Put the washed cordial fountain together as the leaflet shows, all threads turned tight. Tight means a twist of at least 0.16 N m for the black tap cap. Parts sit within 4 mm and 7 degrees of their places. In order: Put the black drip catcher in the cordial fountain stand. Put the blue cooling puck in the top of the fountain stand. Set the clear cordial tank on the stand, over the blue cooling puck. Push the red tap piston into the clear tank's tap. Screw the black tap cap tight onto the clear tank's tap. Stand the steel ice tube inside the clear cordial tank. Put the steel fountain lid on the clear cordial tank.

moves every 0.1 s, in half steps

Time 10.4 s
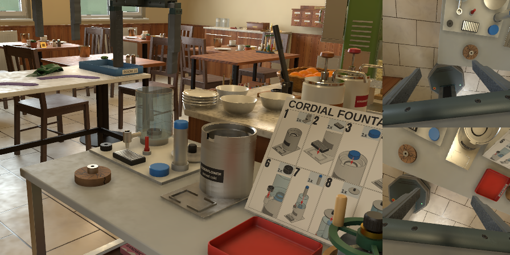C516 R474534476500600500588500452128e465455392 L404526555500600500588500452128e323479573

R496498498 L496498498
B501496498
B503486493
B505472486
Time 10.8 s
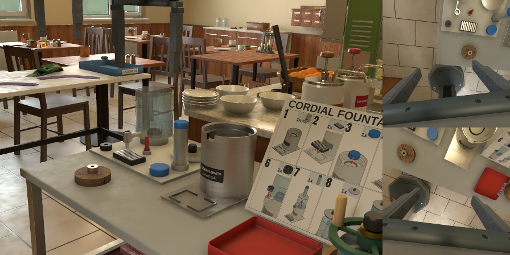C516 R477533473501600500587499451128e467455390 L407526554500600500587499451128e326479573

B508459480
B509450475
B510447473
B509449474
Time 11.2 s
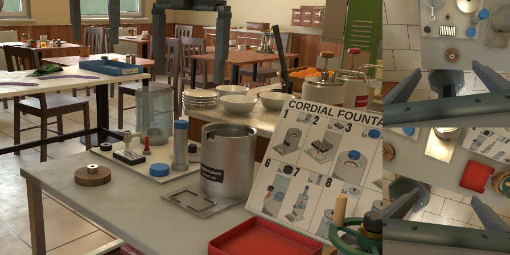C516 R501535454500600500583500445128e481455373 L438526539499600500583501445128e354479565

B508455477
B506465482
B504479489
B502491495
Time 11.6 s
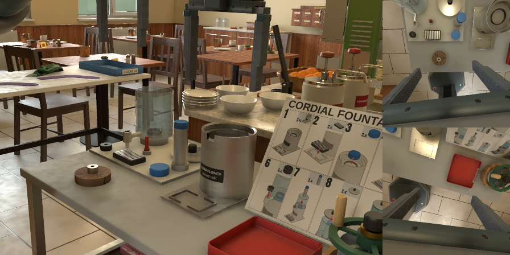C516 R513534441499600500581501441128e492455360 L454526529499600500581501441128e375479558

B503491494
B507479488
B512464481
B515453476
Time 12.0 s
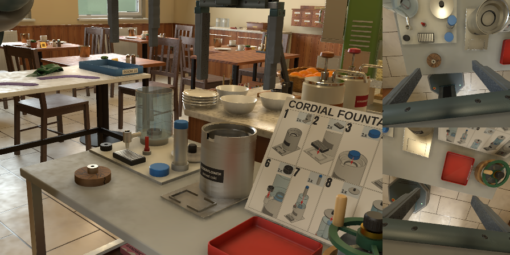C516 R521533433501600499578499438128e498455353 L466526523501600499578499438128e387479555

B517447473
B517447473
B515452475
B512462479
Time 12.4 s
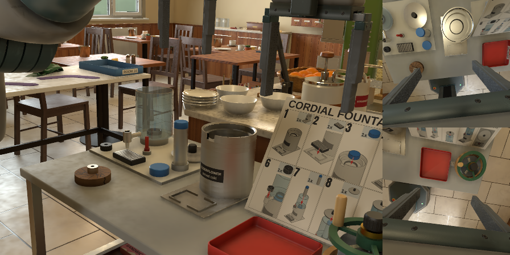C516 R545535411499600500573501432128e513455334 L497526505499600500573501432128e419479544

B508474485
B504488493
hold
hold
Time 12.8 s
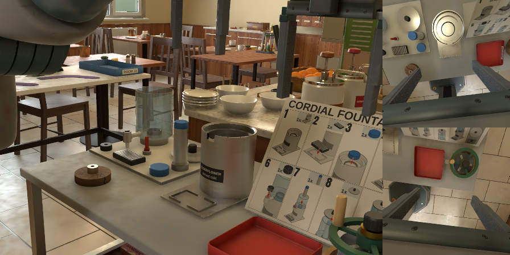C516 R549534406500600500572500431128e518455327 L502526501500600500572500431128e428479540

hold
hold
hold
R502500496
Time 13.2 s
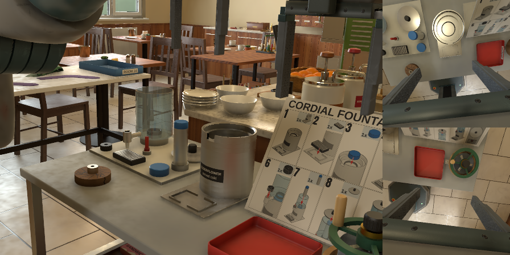C516 R549534406500600500572500431128e518455327 L502526501500600500572500431128e429479540

hold
hold
hold
hold
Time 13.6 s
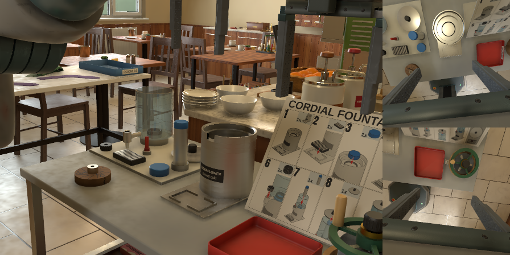C516 R549534406500600500572500431128e518455327 L502526501500600500572500431128e429479540

hold
hold
hold
L488492508500500500490e490484502
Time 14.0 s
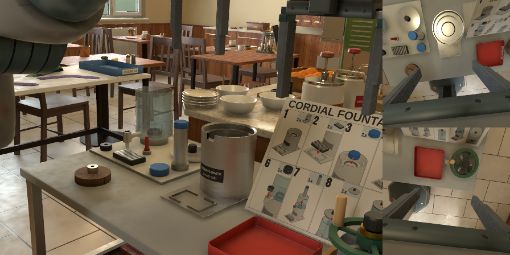C516 R549534406500600500572500431128e518455327 L502526501500600500572500431126e429479540

L479492519e478474510
L460512542e457488534
L443544563
L429578580
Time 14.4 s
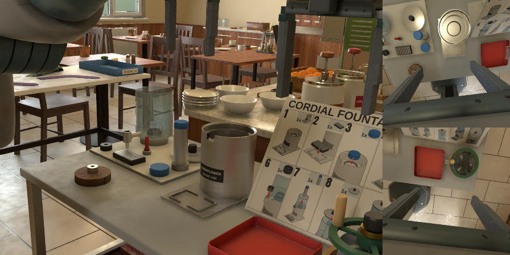C516 R549534406500600500572500431128e518455327 L496529508500600500572500431118e423477544

L422600591500502500500
L419612592
L419616592
L420620590500502500500
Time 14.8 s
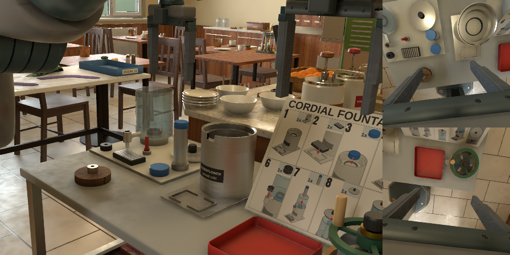C516 R549534406500600500572500431128e518455327 L484547523500600500571500430118e409488557

L418620589500502500500
L419622587
L421622588500502500500e403570543
Re502502505 L421622588e409570535
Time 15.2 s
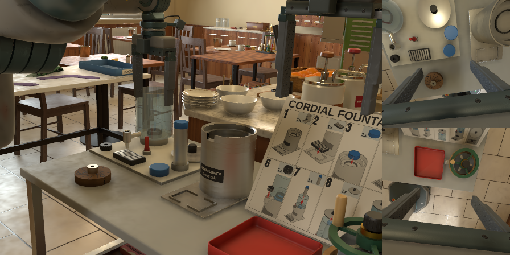C516 R549534406500600500572500431128e518455327 L472567537500600500571500429118e394501566

L423624589500502500500e409580529
L424624587
L424628585500502500500
L429626579
